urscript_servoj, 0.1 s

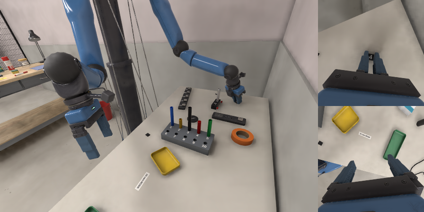R joints 28 10 106 8 -104 106, 489 -401 190, 25 2 -97, 73 -66 17, 94. L joints 9 21 56 -26 -67 -109, 573 385 17, 14 43 -89, 95 -31 0, 17. Torso joints 803. Base. Camera 853 -452 486, -67 53 -52, 66 75 -9
servoj([0.4905, 0.1812, 1.8547, 0.1372, -1.8233, 1.8434]) # right
rq_move(0) # right
servoj([0.1590, 0.3708, 0.9791, -0.4495, -1.1625, -1.8996]) # left
rq_move(208) # left
set_torso([0.803])
set_base([0.000, 0.000, 0.0000])

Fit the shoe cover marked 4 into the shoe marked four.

servoj([0.4916, 0.1803, 1.8570, 0.1379, -1.8242, 1.8427]) # right
servoj([0.1561, 0.3234, 1.0726, -0.4548, -1.1626, -1.8955]) # left
rq_move(255) # left
set_base([0.000, 0.000, -0.0004])
